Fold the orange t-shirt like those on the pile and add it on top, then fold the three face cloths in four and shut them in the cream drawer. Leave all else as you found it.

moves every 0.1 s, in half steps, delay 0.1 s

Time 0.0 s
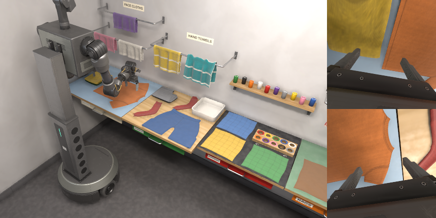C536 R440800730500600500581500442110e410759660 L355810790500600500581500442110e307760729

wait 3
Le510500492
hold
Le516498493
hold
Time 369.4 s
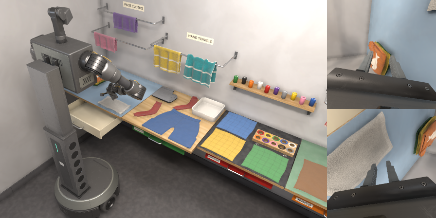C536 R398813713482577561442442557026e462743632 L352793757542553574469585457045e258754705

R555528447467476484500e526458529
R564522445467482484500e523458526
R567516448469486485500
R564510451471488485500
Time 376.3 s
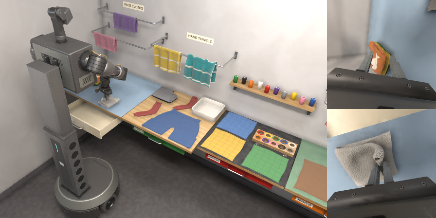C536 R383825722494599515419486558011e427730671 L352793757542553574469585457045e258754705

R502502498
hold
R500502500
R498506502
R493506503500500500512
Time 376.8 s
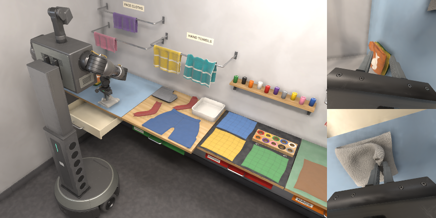C536 R383825722494599516419486558011e426730671 L352793757542553574469585457045e258754705

R491502504
R488498508500500500526
R488498509
R490498510
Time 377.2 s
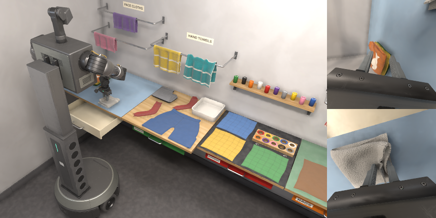C536 R382826723494599515419486558034e424730672 L352793757542553574469585457045e258754705

hold
hold
hold
hold
hold
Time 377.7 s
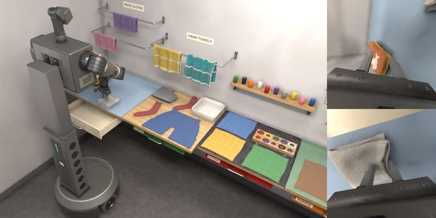C536 R380825724494599515419486558037e422730672 L352793757542553574469585457045e258754705

R490500506500500500513
R483500513
R476498517
R478496516
R483480513
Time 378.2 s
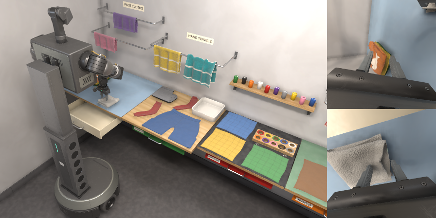C536 R378825726494599515419486558050e418729674 L352793757542553574469585457045e258754705

R495464503500500500496
R522462486503500503500
R544472469506500508500
R560478460508500510500
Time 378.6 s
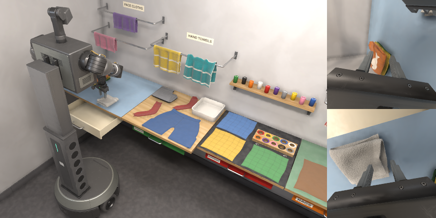C536 R376820727493598516419485557046e420727674 L351793757542553574469585457045e258754705

R561482458508500512500
R559494458506500512500
R557508456506500510500
R557514456506500510500
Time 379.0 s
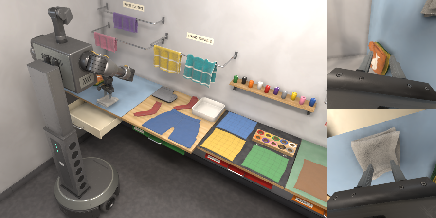C536 R389816719486597521421476557046e442729666 L352793757542553574469585457045e258754705

R554514459506500510500
R537510473505500507500
hold
hold
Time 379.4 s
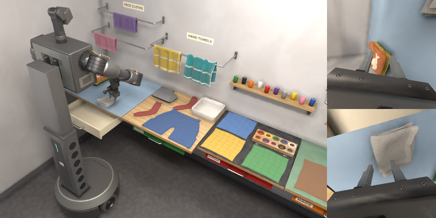C536 R399819712480595525423469556046e456732654 L352793757542553574469585457045e258754705

R498500502
hold
R496508501
R486526507
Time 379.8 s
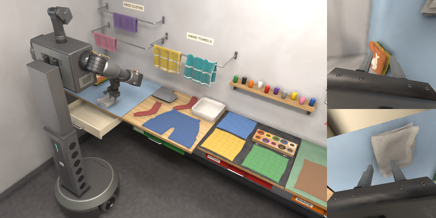C536 R399819712480595525423469555046e456732654 L351793757542553574469585457045e258754705

R481536510
R486534509
R495528503
R500526500
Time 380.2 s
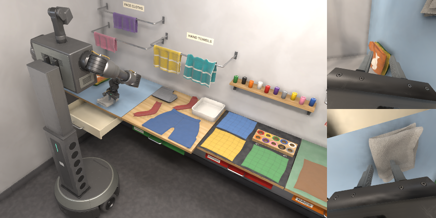C536 R396825713480595525423469555046e451735655 L352793757542553574469585457045e258754705

R502520498
hold
R498506500500500500496
R495506503
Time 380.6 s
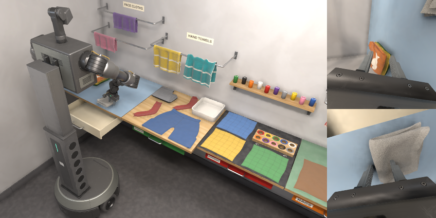C536 R396828713480595525423469555046e449736655 L352793756542553574469585457045e258754705

R493506505
R486504509502500500496
R483502511
R488500509502500502496
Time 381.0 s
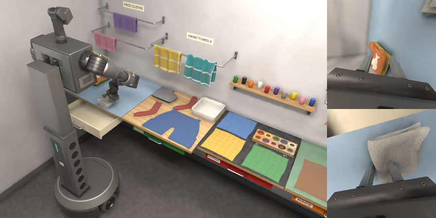C536 R395829714481595525422470555039e448736656 L352793756542553574469585457045e258754705

R490500508500500502500
R492498506500500500496
R495498503
R498500500500500500496
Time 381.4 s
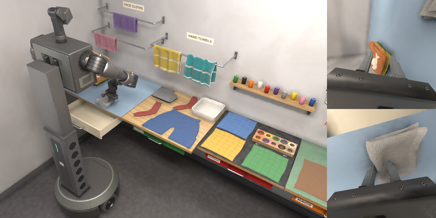C536 R393828715480595525422469555031e446736657 L352793757542553574469585457045e258754705

R500500500
R500500500500500500496
hold
R500500500500500500496
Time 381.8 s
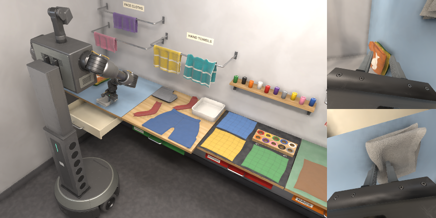C536 R393828715480595525422469555024e446736657 L352793757542553574469585457045e258754705

hold
R500502500500500500496
hold
R500502500500500500496
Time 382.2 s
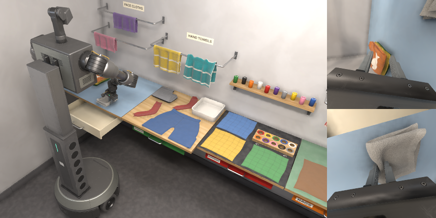C536 R393828715480595525422469555017e446736657 L352793757542553574469585457045e258754705

hold
R500502500500500500496
hold
R498494500502500502497
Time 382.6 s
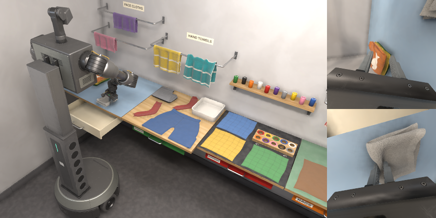C536 R393828715480595525422469555013e446736657 L352793757542553574469585457045e258754705

R495480503503500505500
R495468505505500507500
R495464505506500508497
R491454504508500510500
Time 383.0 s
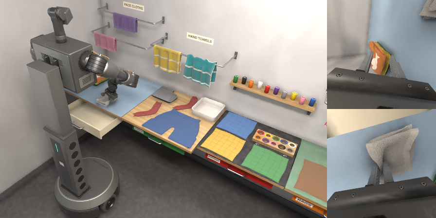C536 R392825716478594527423466555011e449735656 L352793757542553574469585457045e258754705

R487442505508500510500e530482494
R485434505509500512500e532478495
R482434506509500512500
R479436493508500512500
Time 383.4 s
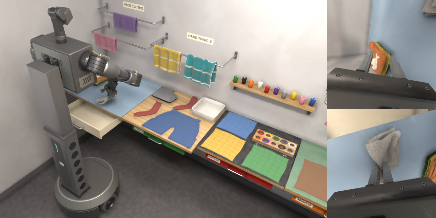C536 R390814717471590532426458553010e454732655 L352793757542553574469585457045e258754705

R473442473505500507500
R469450458503500505500
R465452455503500505500
R463466446
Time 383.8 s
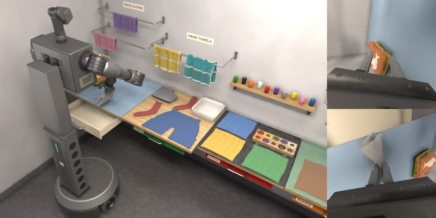C536 R385802712467587535429452551010e459730653 L352793757542553574469585457045e258754705

R462488432502500502500
R458504421
R459508417
R459508417
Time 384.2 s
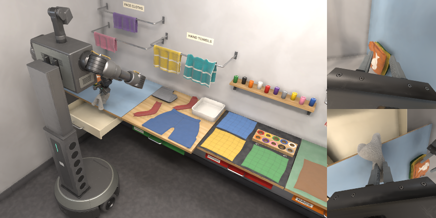C536 R377798699465586537430450551010e460733648 L352793757542553574469585457045e258754705

R459510417
R465524428
R474546443e490540453
R482562455e490540444
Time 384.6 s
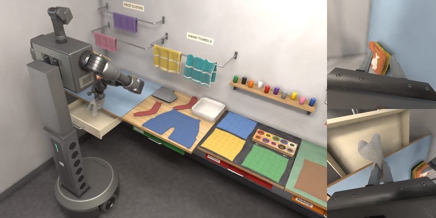C536 R370801683465586537430450551010e458741641 L352793757542553574469585457045e258754705

R487566460
R489552467
hold
hold
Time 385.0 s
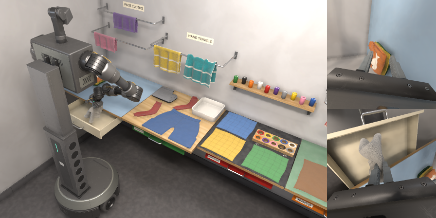C536 R367813674465586536429450551010e456748631 L352793757542553574469585457045e258754705

hold
R500500500
hold
hold
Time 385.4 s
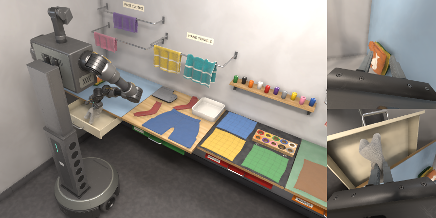C536 R366813674465586536430450551010e456749630 L352793757542553574469585457045e258754705

hold
hold
hold
hold
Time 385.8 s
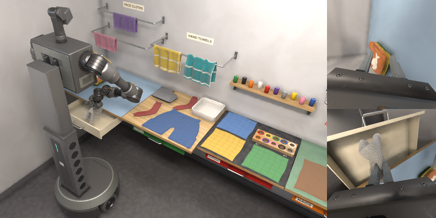C536 R366813674465586536430450550010e456749630 L352793757542553574469585457045e258754705

hold
hold
hold
hold
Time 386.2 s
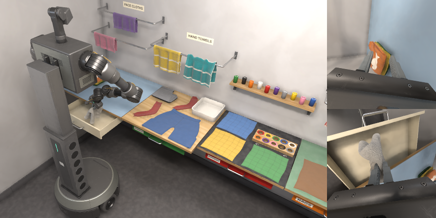C536 R366813674465586536430450550010e456749630 L352793757542553574469585457045e258754705

hold
hold
hold
hold
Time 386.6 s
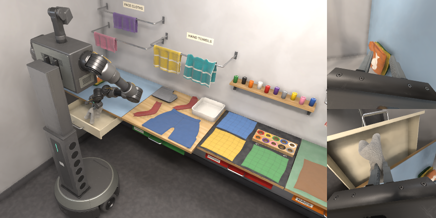C536 R366813674465586536430450550010e456749630 L352793757542553574469585457045e258754705

hold
hold
hold
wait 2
R478522516
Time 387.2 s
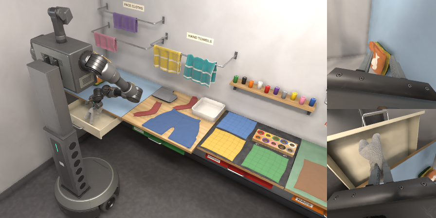C536 R366813674465586536430450550010e456749630 L352793757542553574469585457045e258754705

R456546531
R442558540
R451554536
R483544513
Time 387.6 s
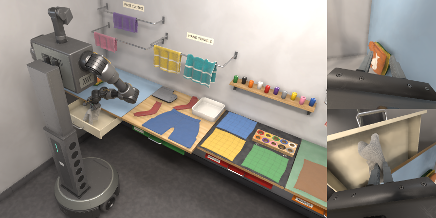C536 R359821679465586536430450551010e447752633 L352793757542553574469585457045e258754705

R522534486
R544530469
R547532464
R542536467498500498500
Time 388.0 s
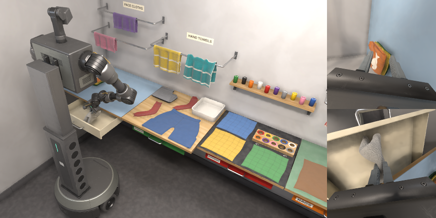C536 R360829678465586536429450551010e446754631 L352793757542553574469585457045e258754705

R540540468495500495500
R542544469494500492500
R544544469494500492500
R537538473494500490500
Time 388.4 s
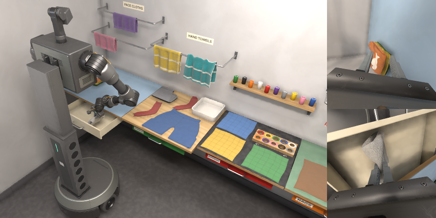C536 R369837672468588534428454552010e450754625 L352793757542553574469585457045e258754705

R530532478491500488500e499500506
R522528483491500486500
R522528484489500485500
R520528482489500487500
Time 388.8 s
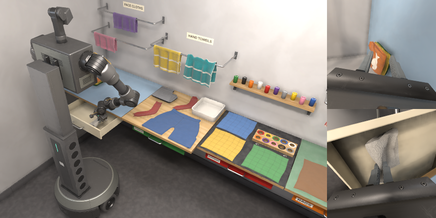C536 R376844667475592529425462554010e451754625 L352793757542553574469585457045e258754705

R522528483491500488500
R520526484492500488500 L500500498
R517522487492500490500
R512520491494500492500
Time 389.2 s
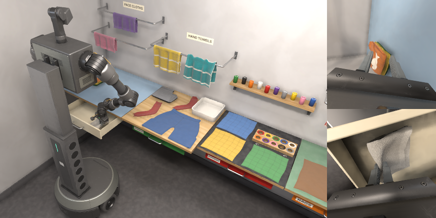C536 R380850664483596523422473556010e448755625 L352793757542553574469585457045e258754705

R512520491494500492500
R512518491494500490500
R514518491494500490500
hold
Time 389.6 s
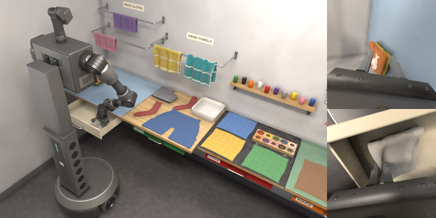C536 R383854662489598519420480557010e446756626 L352794757542553574469585457045e258754705

hold
hold
hold
R498502502498500500512
R495502503498500500526
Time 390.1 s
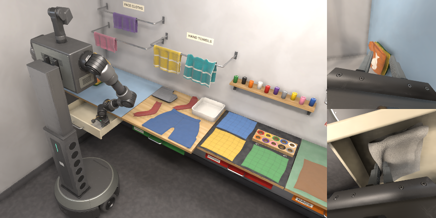C536 R384855661491598518420482557010e445756626 L352794757542553574469585457045e258754705

R493500505500500500500
R493498505
R495498503
R498498502
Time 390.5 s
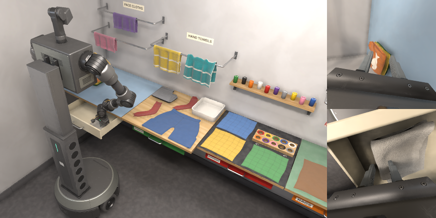C536 R383855662491598517420483557036e444757627 L352794757542553574469585457045e258754705

R500490500
R502480498
R502472498
R500472500
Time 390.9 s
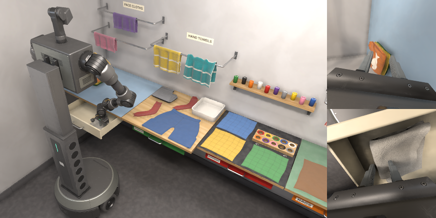C536 R383853662491598517420482557036e445756627 L352793757542553574469585457045e258754705

R485466503498500498500
R470462507497500495500
R459458511495500493500
R459460511495500493500
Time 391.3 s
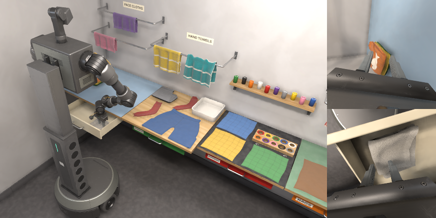C536 R380846663492598517420484557036e444756627 L352793757542553574469585457045e258754705

R474474506
hold
R500500498
hold
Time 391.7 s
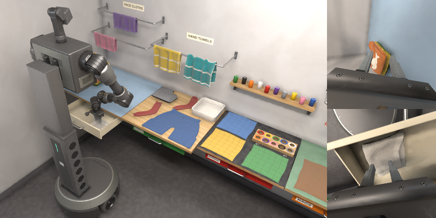C536 R374841664496599515419488558036e438758629 L351794757542553574469585457045e258754705

hold
hold
hold
hold
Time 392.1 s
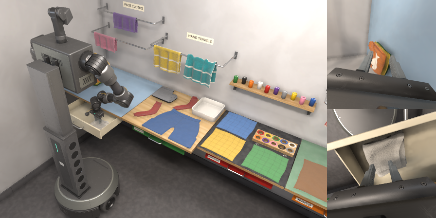C536 R374841664495599515419488558036e438758629 L352793757542553574469585457045e258754705

R500502498
hold
R498500500
hold
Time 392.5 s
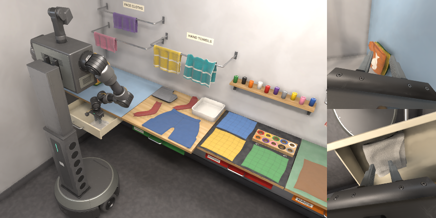C536 R374841664495599515419488558036e438758629 L352793757542553574469585457045e258754705

hold
R478508499494500501514
R453514498488500499500
R439518498484500498500
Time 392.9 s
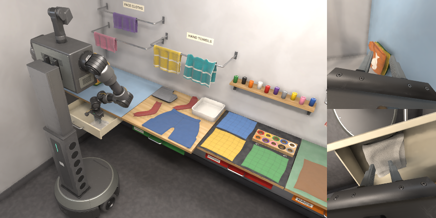C536 R373842664495599513419488558036e437759629 L352793757542553574469585457045e258754705

R443518499484498498500
R463524500
R488530499
R502536498
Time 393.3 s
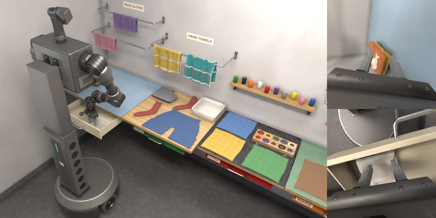C536 R362846663496600504419495558050e423761633 L351794757542553574469585457045e258754705

R502536498
R498536498
R498532500
R498522500
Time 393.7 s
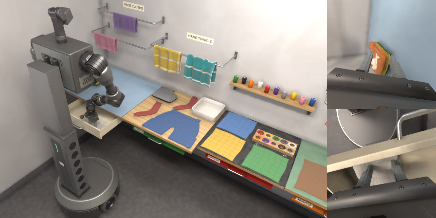C536 R362853663496600504419495558050e421761634 L352793757542553574469585457045e258754705

R500508500
hold
hold
hold
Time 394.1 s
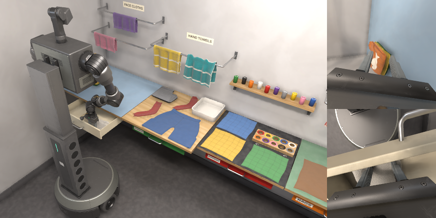C536 R362856663496600504419495558050e420761634 L352793757542553574469585457045e258754705

R503476503
R505450503502502500500
R505434505504500501500
R508432508506500501500
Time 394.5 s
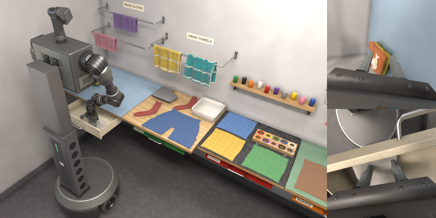C536 R362851663496600504419494558050e422761634 L352794757542553574469585457045e258754705

R520428519510502500500e531492497
R534422532518502500500
R542418540522502501500
R541424538520502501500
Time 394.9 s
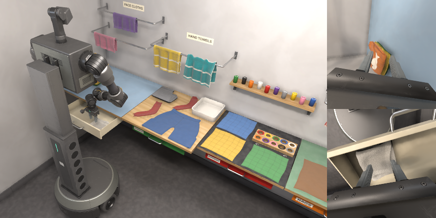C536 R366837667495599512419489558050e429760632 L351793757542553574469585457045e258754705

R527450525514502501500
R512478511
hold
hold
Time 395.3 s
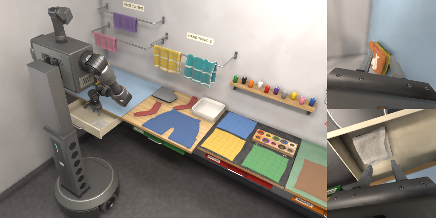C536 R371826672494597522420482557050e435758632 L352793757542553574469585457045e258754705

hold
hold
hold
R502500500
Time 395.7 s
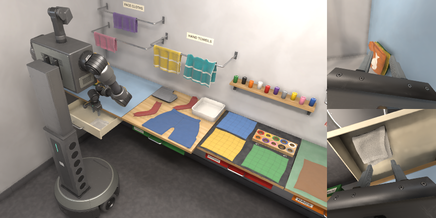C536 R371826672494597522420483557050e435758632 L352794757542553574469585457045e258754705

hold
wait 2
R516484510505514505496 L517490508498502498500
R532468524510526509500 L531482515497506497500
R542460530514534511500 L543476520497506497500
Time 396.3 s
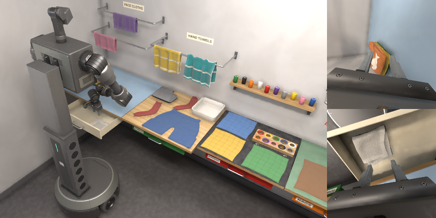C536 R372825673494597523422481560050e436758631 L352793757543553573469585457045e259754706

R542460532516534512500 L543478518494506499500
R540460530516534512500 L543478518494506499500
R540460532516534512500 L539476519495508497500
R540460532513534513500 L539478519497508497500
